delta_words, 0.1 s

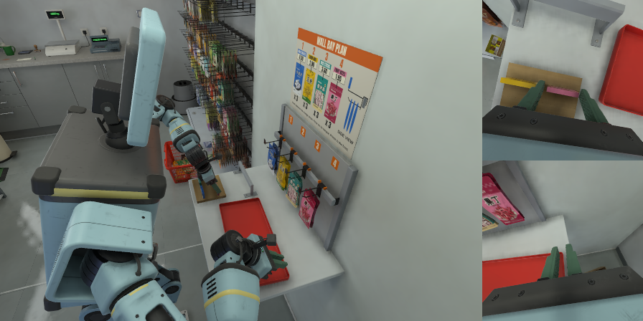R 118 703 440, 73 64 22, 30 -1 -95, 14. L -120 824 914, 37 92 11, 30 0 -96, 67. Base. Camera 1674, 0 59 80, 100 0 0

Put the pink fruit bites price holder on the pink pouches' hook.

R right 0 L right 1 down 13 tipaway 0 B500500500
